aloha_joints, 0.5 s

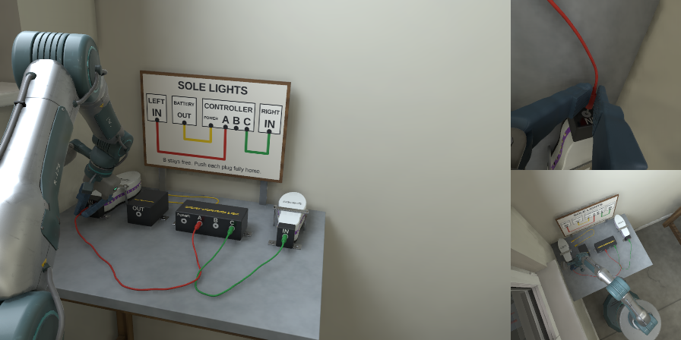R joints -15 46 83 36 47 -3, 658 283 40, 4 46 -89, 9 88 47, 8. Torso joints 133. Base. Camera -212 -285 521, 94 9 -34, 12 -99 6
[-0.266, 0.798, 1.441, 0.635, 0.828, -0.059, 0.09, 0.133, 0.000, 0.000, 0.000]

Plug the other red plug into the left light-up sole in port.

[-0.260, 0.818, 1.404, 0.630, 0.846, -0.056, 0.00, 0.133, 0.000, 0.000, 0.000]
